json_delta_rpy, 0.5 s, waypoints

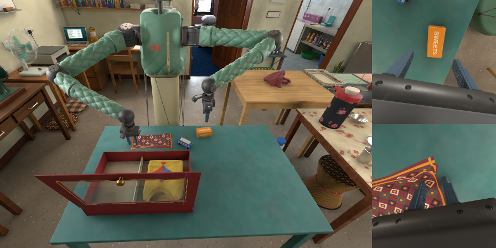R 700 -173 13, 0 2 -100, -1 -100 -2, 32. L 624 286 161, 0 0 -100, -100 0 0, 80. Base. Camera 1502 96 813, -77 6 -63, 5 100 3

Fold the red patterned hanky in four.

{"right": {"position": {"x": -0.5, "y": 3.5, "z": -1.3}, "rotation": {"roll": -0.1, "pitch": 0.0, "yaw": 0.0}, "grip": 0.18}, "base": {"forward": 0.0, "left": -0.1, "turn_left": 0.0}}
